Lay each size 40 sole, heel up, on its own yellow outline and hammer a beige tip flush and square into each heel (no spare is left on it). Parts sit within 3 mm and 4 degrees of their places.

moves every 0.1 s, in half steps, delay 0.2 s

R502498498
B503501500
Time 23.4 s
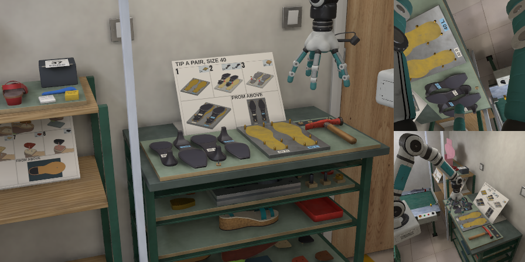C520 R592600634500600500413500451158t500410647i585472647m553573647r447573647l415472647e635467573

B509503500
B518505500
B527508500
B535510500
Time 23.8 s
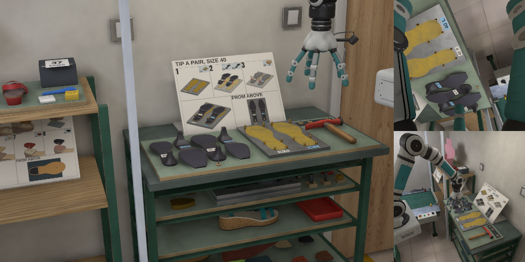C520 R590599636500600500413500451158t500410647i585472647m553573647r447573647l415472647e632467576

B541512500
R502500502 B545513501
B547514501
B548514500
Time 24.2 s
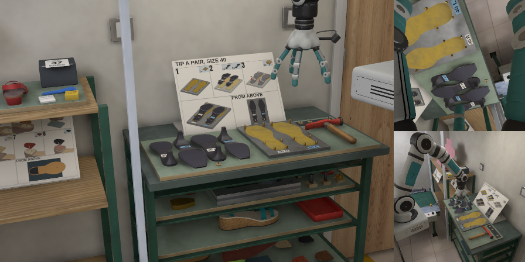C520 R577600649500600500413500451158t500410647i585472647m553573647r447573647l415472647e620467589

B547514500
B544513500
B539511500
B533509500
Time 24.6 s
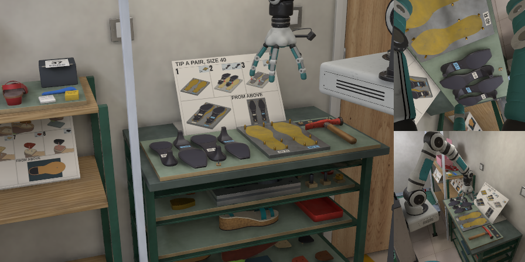C520 R560600665500600500413500451158t500410647i585472647m553573647r447573647l415472647e605467603

B525507500
B516505500
B507503500
hold
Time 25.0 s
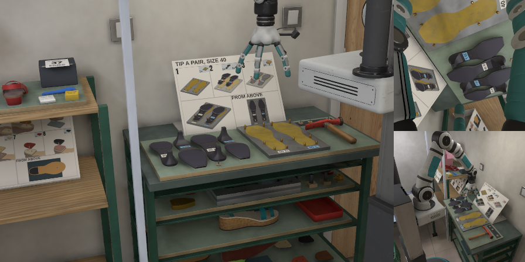C520 R553600672500600500413500451158t500410647i585472647m553573647r447573647l415472647e597467611

hold
hold
hold
hold
